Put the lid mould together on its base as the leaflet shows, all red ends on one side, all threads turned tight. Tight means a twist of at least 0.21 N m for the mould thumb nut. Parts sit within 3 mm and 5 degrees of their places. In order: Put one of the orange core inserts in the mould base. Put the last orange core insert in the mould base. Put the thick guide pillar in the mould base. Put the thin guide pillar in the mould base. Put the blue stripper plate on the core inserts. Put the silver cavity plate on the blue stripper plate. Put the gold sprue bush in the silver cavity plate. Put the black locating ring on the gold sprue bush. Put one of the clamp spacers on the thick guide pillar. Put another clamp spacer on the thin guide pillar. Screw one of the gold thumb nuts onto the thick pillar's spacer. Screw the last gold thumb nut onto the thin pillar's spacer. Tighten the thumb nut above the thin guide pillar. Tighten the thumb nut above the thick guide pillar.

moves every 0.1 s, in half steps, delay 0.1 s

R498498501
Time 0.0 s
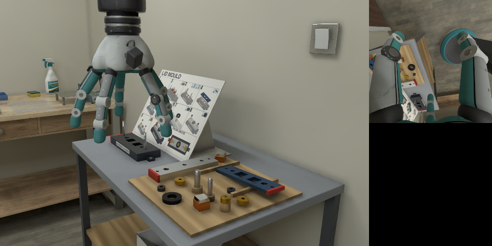C515 R475538393500600500418500558158t500410647i585472647m553573647r447573647l415472647e398410408

B504498502
B513494505
R501500502 B525488510
B536483515
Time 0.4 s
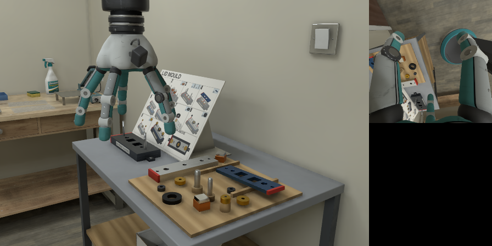C515 R477538396500600500418500557158t500410647i585472647m553573647r447573647l415472647e400410410

B543480518
B544480518
B542481517
B535484514
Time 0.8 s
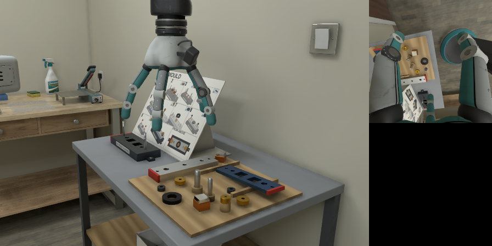C515 R494538412500600500415500553158t500410647i585472647m553573647r447573647l415472647e416410422

B525488510
B512494506
hold
hold
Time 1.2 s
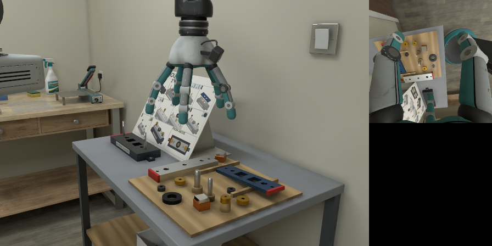C515 R505538423500600500413500550158t500410647i585472647m553573647r447573647l415472647e426410431

hold
hold
hold
hold
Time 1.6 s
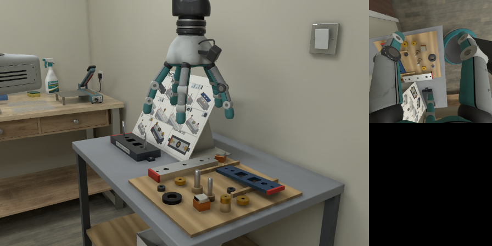C515 R504538422500600500413500550158t500410647i585472647m553573647r447573647l415472647e426410431

hold
Rt500501500i499500500l501500500
R498500501t500504500i496501500m498497500r502497500l504501500
R500510503500502500500t500507500i493502500m496494500r504494500l507502500
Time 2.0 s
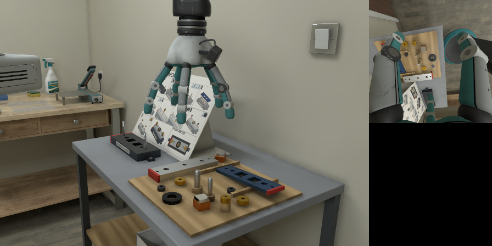C515 R504538422500600500413500550158t500411647i585472647m553573647r447573647l415472647e426410431

R502520503500504500500t500510500i491503500m494492500r506492500l509503500
R504530505500506500500t500510500i490503500m494491500r506491500l510503500
R506538505500508500500t500509500i490504500m494491500r506491500l510504500
R505544506500508500500t500506500i490504500m494491500r506491500l510504500
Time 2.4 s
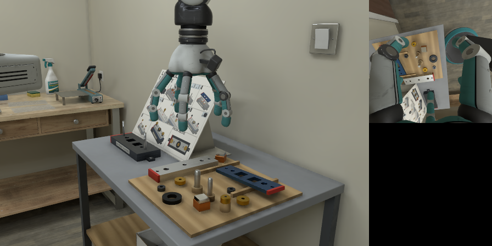C515 R505543423500600500415500553140t500422647i574476647m546563647r454563647l426476647e429412431

R505544506500508500500t500505500i490504500m493491500r507491500l510504500
R506542508499508498500t500505500i490503500m493491500r507491500l510503500
R507542507500510497500t500506500i490503500m493491500r507491500l510503500
R506542508502510499500t500507500i489503500m493491500r507491500l511503500
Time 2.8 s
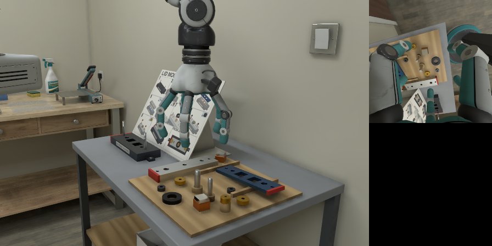C515 R507553425500600500419500558117t500429647i562480647m538552647r462552647l438480647e436417431

R505540506500508500500t500508500i489503500m493491500r507491500l511503500
R505542506500508500500t500509500i489503500m493491500r507491500l511503500
R506542505499508498500t500509500i489504500m493490500r507491500l511504500
R506542505499510498500t500509500i489504500m493490500r507490500l511504500
